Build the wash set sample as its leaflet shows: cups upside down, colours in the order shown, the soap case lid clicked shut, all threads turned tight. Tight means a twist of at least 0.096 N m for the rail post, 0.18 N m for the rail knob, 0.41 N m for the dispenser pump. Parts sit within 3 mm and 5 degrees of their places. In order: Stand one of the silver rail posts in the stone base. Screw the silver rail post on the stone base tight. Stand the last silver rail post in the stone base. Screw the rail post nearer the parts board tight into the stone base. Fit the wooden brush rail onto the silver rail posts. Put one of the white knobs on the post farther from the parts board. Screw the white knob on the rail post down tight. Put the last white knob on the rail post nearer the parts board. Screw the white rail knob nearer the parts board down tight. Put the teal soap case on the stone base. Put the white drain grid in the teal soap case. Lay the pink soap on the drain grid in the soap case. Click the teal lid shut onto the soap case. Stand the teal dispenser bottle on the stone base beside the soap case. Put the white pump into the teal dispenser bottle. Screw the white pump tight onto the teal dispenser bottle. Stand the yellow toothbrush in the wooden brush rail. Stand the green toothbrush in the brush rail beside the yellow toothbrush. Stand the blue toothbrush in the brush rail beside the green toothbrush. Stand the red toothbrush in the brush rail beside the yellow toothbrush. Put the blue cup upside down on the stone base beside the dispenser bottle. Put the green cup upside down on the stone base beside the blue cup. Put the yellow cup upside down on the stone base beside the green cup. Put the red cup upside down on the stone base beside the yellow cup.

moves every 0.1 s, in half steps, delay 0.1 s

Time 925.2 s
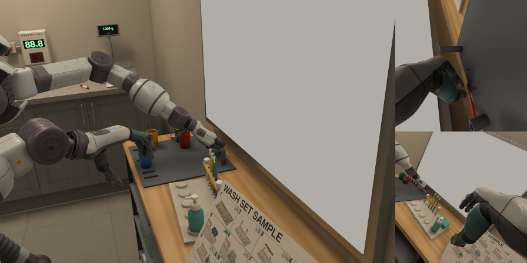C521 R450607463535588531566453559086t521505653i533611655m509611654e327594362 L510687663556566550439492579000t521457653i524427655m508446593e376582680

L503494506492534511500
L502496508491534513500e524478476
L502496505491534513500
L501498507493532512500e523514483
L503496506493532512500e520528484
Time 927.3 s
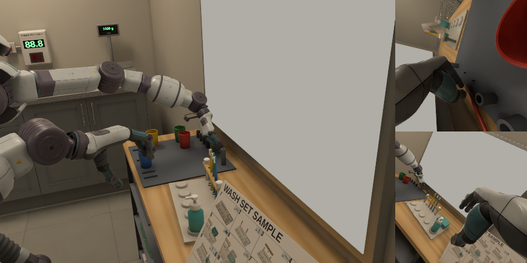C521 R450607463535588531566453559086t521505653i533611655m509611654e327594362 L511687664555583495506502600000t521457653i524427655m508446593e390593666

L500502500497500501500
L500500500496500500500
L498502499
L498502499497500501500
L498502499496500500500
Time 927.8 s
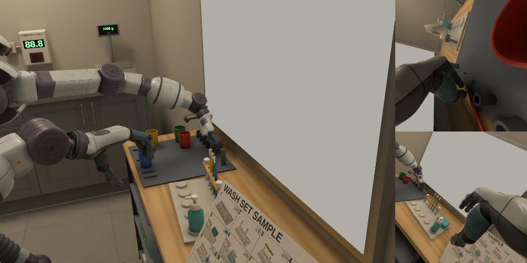C521 R450607463535588531566453559086t521505653i533611655m509611654e327594362 L511687664555583493506505600000t521457653i524427655m508446593e390596666

L498502499496500500500
L499502502
L499500502497500501500
L500504500
L500508500
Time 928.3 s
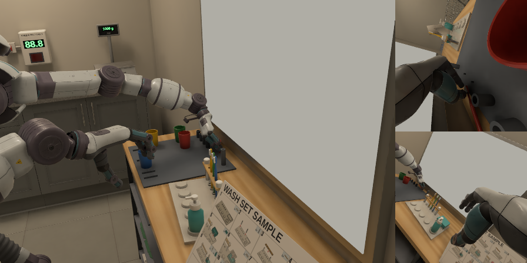C521 R450607463535588531566453559086t521505653i533611655m509611654e327594362 L510687664555583490505509599000t521457653i524427655m508446593e390597665

L500508500
L500510500
L500500500
hold
hold
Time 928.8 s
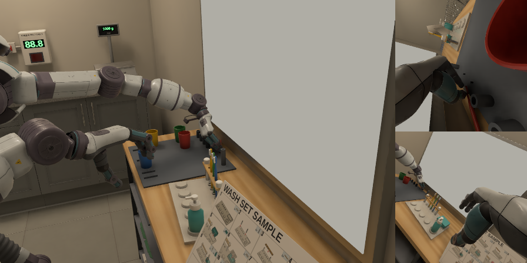C521 R450607463535588531566453559086t521505653i533611655m509611654e327594362 L510688664555583490505508600000t521457653i524427655m508446593e390598665

Lt501500500
hold
Lt502500501
hold
hold
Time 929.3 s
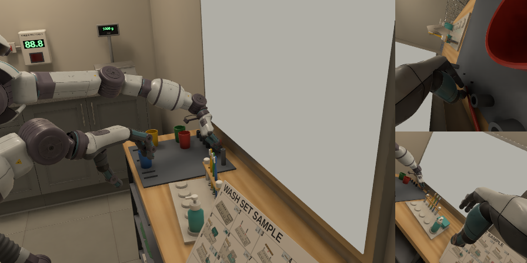C521 R450607463535588531566453559086t521505653i533611655m509611654e327594362 L510688664555583490505508599000t521457653i524427655m508446593e390598665

Lt502500500
hold
L502500501
hold
L503500504
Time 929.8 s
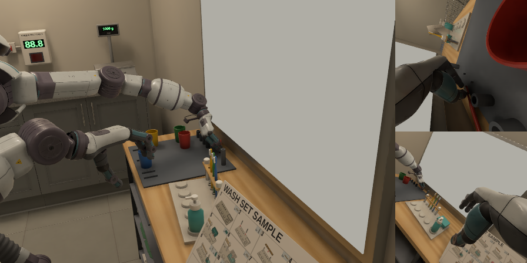C521 R450607463535588531566453559086t521505653i533611655m509611654e327594362 L510688664555583490506508599000t522457654i524427655m508446593e390598665

L502500505
Lt501501500
L499502502
Lt500501499
hold
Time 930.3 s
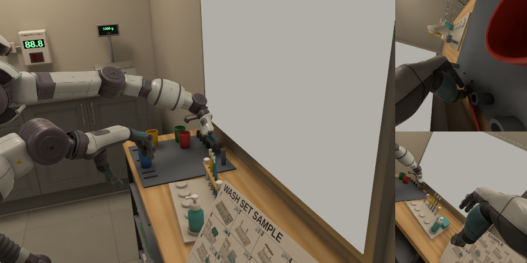C521 R450607463535588531566453559086t521505653i533611655m509611654e327594362 L511688664555583490506508599000t522457653i524427655m508446593e390598665

hold
Lt499500500
Lt499498500i500503499m500500499
L500502500i501504499m500500496
L500504500
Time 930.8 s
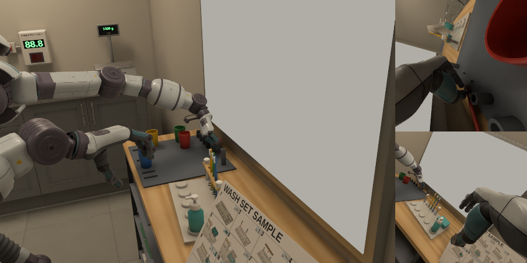C521 R450607463535588531566453559086t521505653i533611655m509611654e327594362 L511688665555583490505508599000t521457653i524428655m508446592e390598665

L500506500t500498500m501500496
L499508497500502500500m501500496
L496508491500506500500t501497499i500503499m500500496
L493508487500508500500t501497499m500500496
L491506486500510500500i500501499
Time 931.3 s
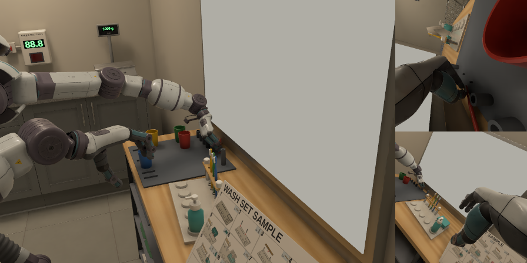C521 R450607463535588531566453559086t521505653i533611655m509611654e327594362 L510688663555583488508509599000t521455653i525431654m509446586e390599664

L491506486500510500500i500501500
L491506486500510500500t501496499i500503499m500500498
L493506487499510502500m500499497
L492506489499510502500
L492506489500510500500i500502500m500499497
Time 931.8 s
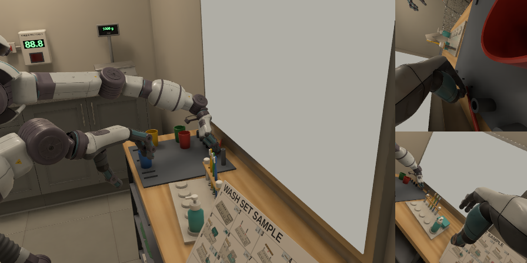C521 R450607463535588531566453559086t521505653i533611655m509611654e327594362 L508688660554583483517509598000t520452652i525434653m509445582e391599664

L491506491502510501500t502499500
L491506491501510503500i500501500
L491506491499510502500t502500500i500499500m500500501
L491508491500510500500t501501501i499498501m500501503
L490508493500510500500t501502501i499497501m500501504
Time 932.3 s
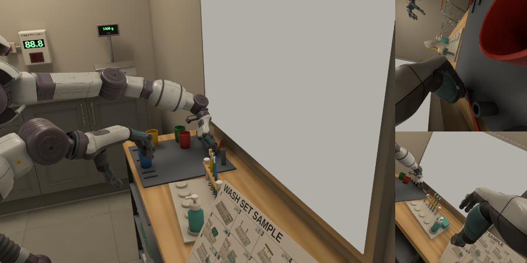C521 R450607463535588531566453559086t521505653i533611655m509611654e327594362 L506688658552583479526508596000t520453652i525434653m509444580e392600662

L490506493499510502500m500501504
L490506493499510502500t502500500m500500504
L491506491501510503500m500500504
L491506491502510501500t503502501i500496501m500500508
L491506491500510500500
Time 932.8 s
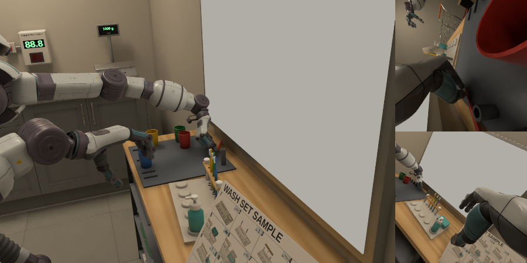C521 R450607463535588531566453559086t521505653i533611655m509611654e327594362 L503688656550583475534508594000t519455652i525431654m509445587e393600661

L491506491499510502500t504503501
L491506491499510502500t505502501i499499500
L490506488499510502500t506501500
L490508488499510502500
L490508488499510502500t507499500
